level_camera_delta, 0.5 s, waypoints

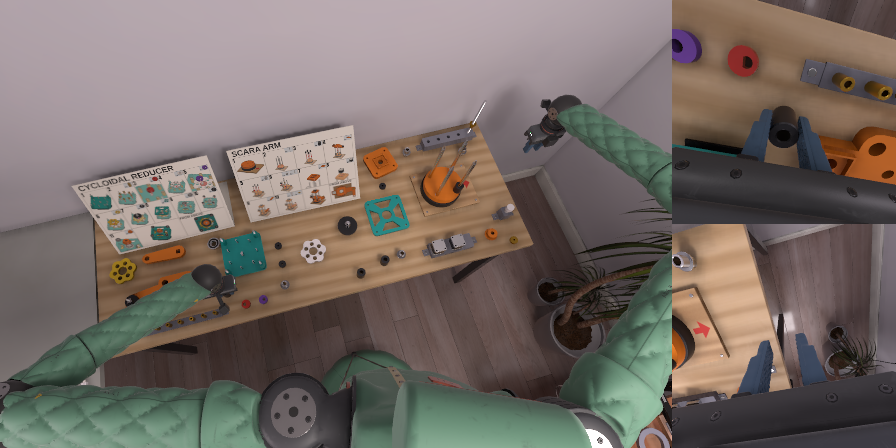R 675 1148 713, 1 100 1, 97 -1 25, 28. L -377 1294 238, 0 100 0, -97 0 -26, 29. Base. Camera 1329, 0 94 35, 100 0 0

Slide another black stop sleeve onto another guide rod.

R500499499 L552412530500498500490 B500500499
